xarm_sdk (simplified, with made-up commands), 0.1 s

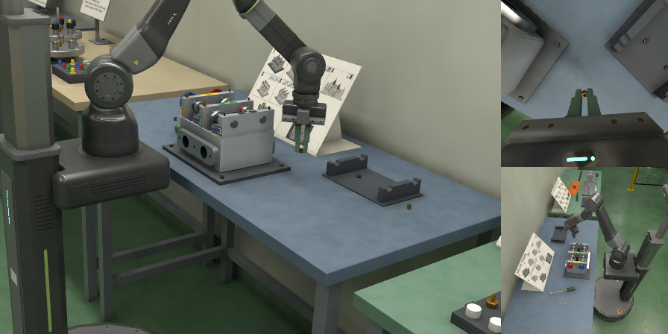R 478 -275 106, 0 0 -100, 70 -71 0, 9. Base. Camera -647 -1530 695, 57 74 -36, 81 -59 5
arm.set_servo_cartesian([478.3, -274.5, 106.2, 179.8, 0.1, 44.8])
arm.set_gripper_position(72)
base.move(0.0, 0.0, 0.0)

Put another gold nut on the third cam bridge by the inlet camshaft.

arm.set_servo_cartesian([450.8, -245.1, 136.1, 179.8, 0.0, 66.8])
arm.set_gripper_position(50)
base.move(0.1, 0.2, 0.0)
